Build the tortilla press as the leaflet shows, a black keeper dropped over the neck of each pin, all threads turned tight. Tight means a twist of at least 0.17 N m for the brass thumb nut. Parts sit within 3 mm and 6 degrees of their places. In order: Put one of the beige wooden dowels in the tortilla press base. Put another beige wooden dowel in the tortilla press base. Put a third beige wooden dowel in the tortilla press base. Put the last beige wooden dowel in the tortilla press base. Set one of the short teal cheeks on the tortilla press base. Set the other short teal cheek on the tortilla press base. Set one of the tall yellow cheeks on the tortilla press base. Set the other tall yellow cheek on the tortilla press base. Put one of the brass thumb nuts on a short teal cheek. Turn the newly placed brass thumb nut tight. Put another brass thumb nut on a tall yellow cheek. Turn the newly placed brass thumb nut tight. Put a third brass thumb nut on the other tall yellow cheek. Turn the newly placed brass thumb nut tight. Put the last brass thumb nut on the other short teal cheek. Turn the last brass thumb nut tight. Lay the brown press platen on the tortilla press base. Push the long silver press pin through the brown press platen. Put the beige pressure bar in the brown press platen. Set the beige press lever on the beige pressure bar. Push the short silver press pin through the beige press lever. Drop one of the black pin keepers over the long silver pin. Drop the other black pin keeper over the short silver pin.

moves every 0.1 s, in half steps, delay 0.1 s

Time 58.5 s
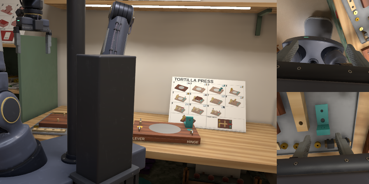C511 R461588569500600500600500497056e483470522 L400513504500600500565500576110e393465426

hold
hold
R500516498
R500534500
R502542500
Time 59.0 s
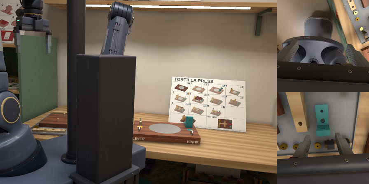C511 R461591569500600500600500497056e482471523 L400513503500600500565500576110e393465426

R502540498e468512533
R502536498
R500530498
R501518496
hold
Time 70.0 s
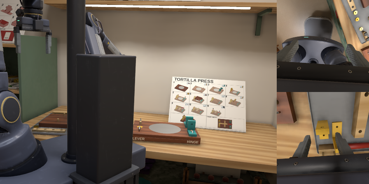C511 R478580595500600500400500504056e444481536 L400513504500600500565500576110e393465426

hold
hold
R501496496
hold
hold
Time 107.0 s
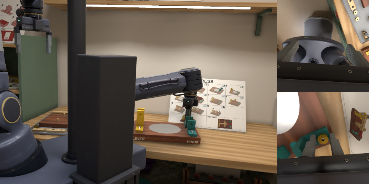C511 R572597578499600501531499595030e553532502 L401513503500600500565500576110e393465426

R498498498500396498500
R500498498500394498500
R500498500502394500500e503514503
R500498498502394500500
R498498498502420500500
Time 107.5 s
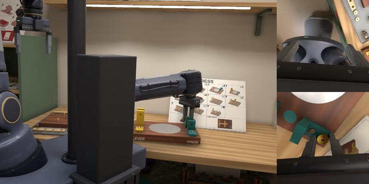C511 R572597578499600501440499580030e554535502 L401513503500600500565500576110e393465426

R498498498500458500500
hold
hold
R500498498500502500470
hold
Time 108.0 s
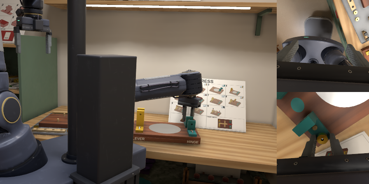C511 R572597578499600501420499560030e554535502 L401513503500600500565500576110e393465426

hold
hold
hold
hold
R498498498500522500500
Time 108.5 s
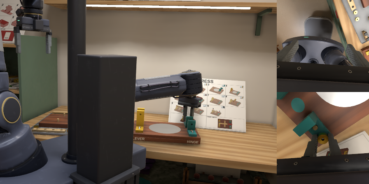C511 R573597578499600501420499560024e554535502 L401513503500600500565500576110e393465426

R498498498500564500500e500500502
R498498498500594500500
R498498498500604500500
R498498498498606500500
R498498498498606502500e499496504
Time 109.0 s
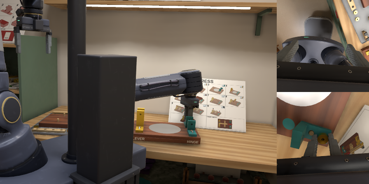C511 R573597578500600501477499597024e553534501 L401513503500600500565500576110e393465426

R498498498500606502500
R498498498500602502500
R498498498498606502500
R498498498498604502500
R498498498498604500500e497492505
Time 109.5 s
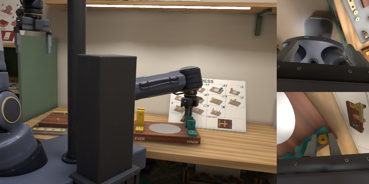C511 R573597578499600501568500574024e553531502 L401513503500600500565500576110e393465426

R498498498498604502500
R498498498498606502500
R498498498498604502500
R498498498498606502500
R498498498500606502500e497488507
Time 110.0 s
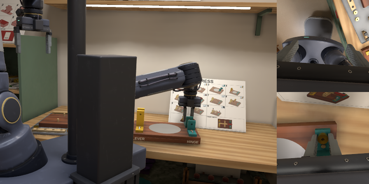C511 R573597578500600501599500487024e552527502 L401513503500600500565500576110e393466426

R498498498500606502500
R498498498500604502500
R498498498500606502500e497490505
R498498498500602502500
R498498498500604502500
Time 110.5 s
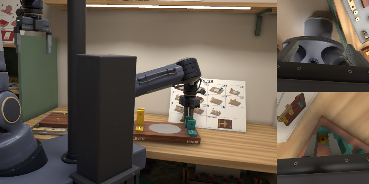C511 R573597578500600501544501410024e551523504 L401513503500600500565500576110e393465426

R498498498500604502500
R498498498500606502500
R498496498500604502500
R498496498500606502500e493488508
R498496498500604502500
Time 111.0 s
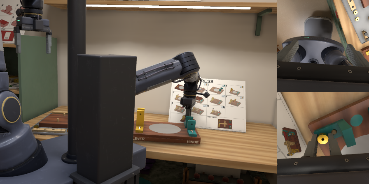C511 R573597578500600501452501412024e548518505 L401513503500600500565500576110e393465426

R498496498500604502500
R498496498498604502500
R498496498498606502500
R498496498498608502500
R498496498500582500500
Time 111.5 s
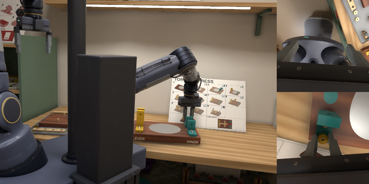C511 R573597578499600501401499490024e546513508 L401513503500600500565500576110e393466426

R498496498500540500500
hold
hold
R498496498500500500510
R498496498500500500507
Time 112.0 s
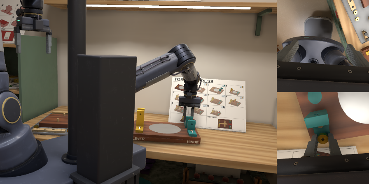C511 R573597578500600501402499518024e545511509 L401513503500600500565500576110e393466426

hold
hold
hold
hold
R500500498
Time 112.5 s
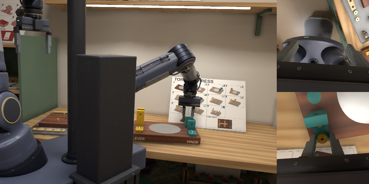C511 R572597578500600501402499518031e544511509 L400513503500600500565500576110e393466426

hold
R500500498500494500500
R500500498500458500500
R498500498500418500500e514522489
R500498498500398500500
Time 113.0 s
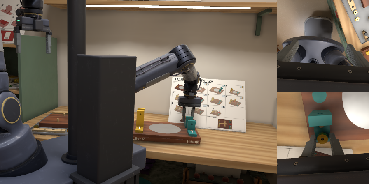C511 R572597578499600501400499497031e545512509 L400513503500600500565500576110e393466426

R500498498502396498500
R500498498502396498500
R498498498502396500500
R500498498500394500500
R500498498500394498500
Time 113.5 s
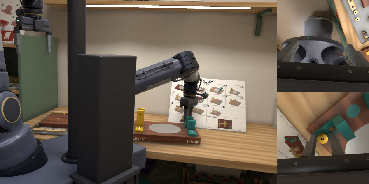C511 R572597578499600501446501416031e548517506 L400513503500600500565500576110e393465426

R498498500502396498500e511526494
R498498498502394500500
R500500498500394500500
R500498498500396498500
R498498498502394498500
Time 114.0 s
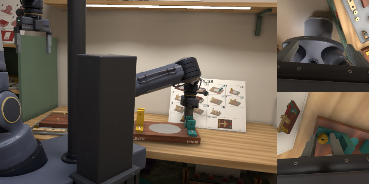C511 R572597578499600501538501408031e550523504 L401513503500600500565500576110e393465426

R498498498502394500500
R500498498500396500500
R500500498500394498500e506522499
R498498498502396498500
R498498498502394498500
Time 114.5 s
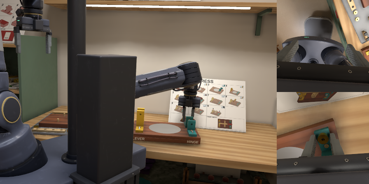C511 R572597578499600501598501480031e552527503 L401513503500600500565500576110e393465426

R500498498500396498500
R500498498500394500500
R498498500502396500500
R498498498502394498500e506522499
R500498498502398498500
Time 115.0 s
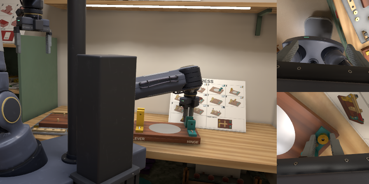C511 R572597578499600501572500570031e553530502 L401513503500600500565500576110e393465426

R500500498500396498500
R500500498500396498500
R498498498502394500500
R498498498502394500500
R500498498502398498500
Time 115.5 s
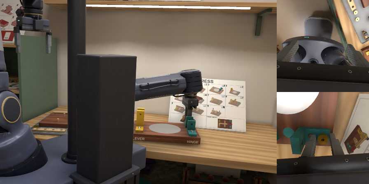C511 R572597578499600501483499599031e553534501 L401513503500600500565500576110e393465426

R498498500502396498500e502514502
R498498498500402500500
R498498498500436500500
hold
hold
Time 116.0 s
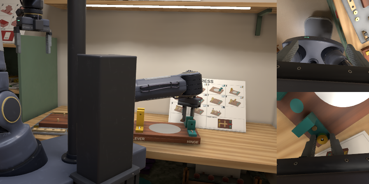C511 R572597578499600501420499560031e554536501 L401513503500600500565500576110e393465426

R500498498500500500469
hold
hold
hold
hold
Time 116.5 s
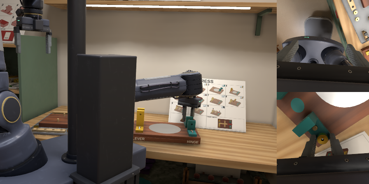C511 R572597578499600501420499560025e554536501 L401513503500600500565500576110e393465426

hold
R498498500500506500500
R498498500500542500500
R498498500500582500500
R498498498500602500500e500498498
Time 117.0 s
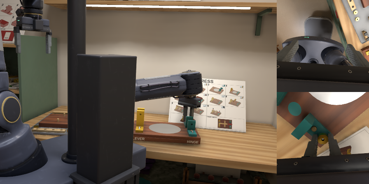C511 R573597578499600501434499575023e554535502 L401513503500600500565500576110e393465426

R498498498500606500500
R498498498500606502500
R498498498500606502500
R498498498498604502500
R498498498498604502500
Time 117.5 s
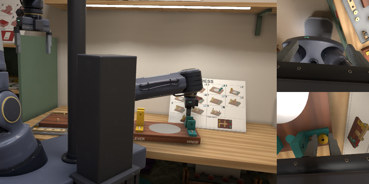C511 R572597578500600501525499597023e553533501 L401513503500600500565500576110e393465426

R498498498498604500500e497492505
R498498498498604500500
R498498498498606502500
R498498498500604502500
R498498498500606502500e498492502
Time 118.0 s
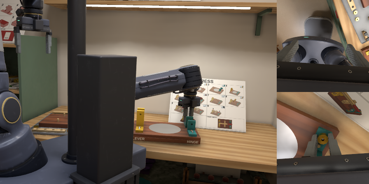C511 R573597578500600501594500534023e552530502 L401513503500600500565500576110e393466426

R498498498498604502500
R498498498498604502500
R498498498500604502500
R498498498500604502500
R498498498500604502500e497490503
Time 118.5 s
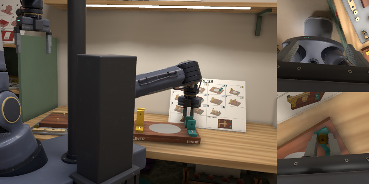C511 R573597578500600501581501442023e551526503 L401513503500600500565500576110e393465426

R498498498500606502500
R498498498500604502500
R498496498500606502500
R498496498500606502500
R498496498498604500500
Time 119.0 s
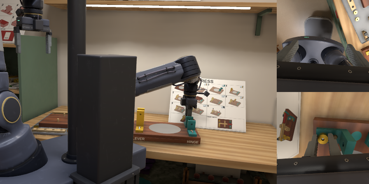C511 R573597578499600501499501400022e550521504 L401513503500600500565500576110e393465426

R498496498498606500500e493486508
R498496498500606502500
R498496498500606502500
R498496498498604502500
R498496498498604502500
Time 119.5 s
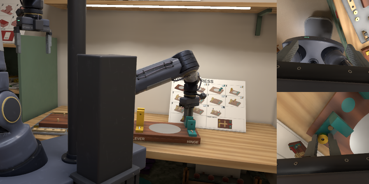C511 R573597578500600501416500445022e548517506 L401513503500600500565500576110e393465426

R498496498498604502500
R498496498500598500500
R498496498500562500500
R498496498500522500500
R498496498500504500500
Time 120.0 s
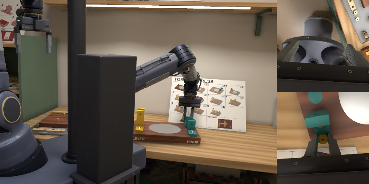C511 R573597578500600501402500517022e545512509 L401513503500600500565500576110e393465426

hold
hold
R498496498500500500510
R498496498500500500508
hold
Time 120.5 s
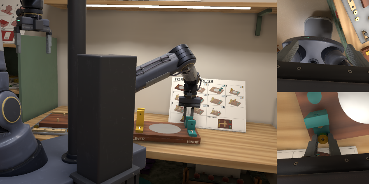C511 R573597578500600501402499518024e545511509 L401513503500600500565500576110e393465426

hold
hold
R500500498
R500500498500492500500
R500500498500456500500e509518494
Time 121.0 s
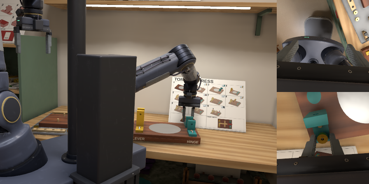C511 R572597578500600501402499517030e545511509 L401513503500600500565500576110e393465426

R500500498500418500500
R500498498500400500500
R498498498502396498500
R498498498502394498500
R500498498500396500500
